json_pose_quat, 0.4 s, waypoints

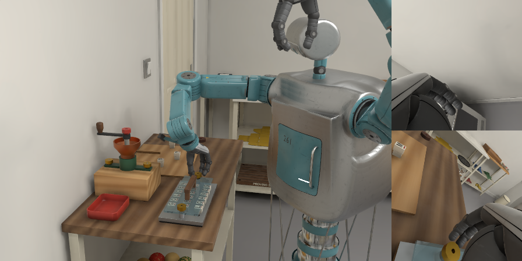R 379 -228 909, 0 1 -100, -94 -34 0, 35, tips 15 22 124, 24 72 126, 6 71 125. L 452 300 1406, 0 0 -100, -100 0 0, 45, tips 15 -17 124, 21 -77 125, 4 -77 125. Base. Camera 985 899 1471, -45 -84 -30, -89 47 1
{"right": {"position": [0.379, -0.228, 0.909], "rotation": [0.002, -0.819, 0.574, 0.002], "gripper": 0.035, "thumb": [0.015, 0.022, 0.124], "index": [0.024, 0.072, 0.126], "middle": [0.006, 0.071, 0.125]}, "left": {"position": [0.452, 0.300, 1.406], "rotation": [0.000, -0.707, 0.707, 0.000], "gripper": 0.045, "thumb": [0.015, -0.017, 0.124], "index": [0.021, -0.077, 0.125], "middle": [0.004, -0.077, 0.125]}, "base": [0.000, 0.000, 0.000]}

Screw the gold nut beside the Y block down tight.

{"right": {"rotation": [0.002, -0.974, 0.226, 0.003], "gripper": 0.021, "thumb": [0.015, 0.029, 0.125], "index": [0.024, 0.064, 0.126], "middle": [0.006, 0.064, 0.125]}, "left": {"position": [0.451, 0.300, 1.406], "index": [0.021, -0.076, 0.125]}}
